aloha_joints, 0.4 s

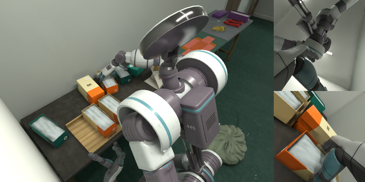R joints 73 43 -57 86 72 -50 -49, 827 -200 76, 33 -11 -94, 30 95 -1, 99, tips 26 4 155, 30 124 154, 6 122 154. L joints -25 14 11 123 4 101 -38, 215 306 305, 56 15 82, 60 61 -52, 119, tips 21 14 152, 30 -130 154, 6 -130 154. Torso joints 458. Base. Camera -184 508 1100, 49 -52 -70, -73 -69 0
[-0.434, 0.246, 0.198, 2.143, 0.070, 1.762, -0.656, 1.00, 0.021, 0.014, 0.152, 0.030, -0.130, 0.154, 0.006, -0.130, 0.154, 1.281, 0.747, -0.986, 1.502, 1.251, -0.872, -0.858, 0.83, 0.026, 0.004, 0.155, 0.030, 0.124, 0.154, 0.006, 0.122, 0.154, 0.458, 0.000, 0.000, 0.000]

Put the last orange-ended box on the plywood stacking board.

[-0.436, 0.246, 0.199, 2.143, 0.071, 1.764, -0.655, 1.00, 0.021, 0.013, 0.152, 0.030, -0.130, 0.154, 0.006, -0.130, 0.154, 1.305, 0.765, -0.970, 1.543, 1.258, -0.911, -0.828, 0.71, 0.027, 0.024, 0.156, 0.029, 0.115, 0.156, 0.006, 0.111, 0.154, 0.458, 0.000, 0.000, 0.000]
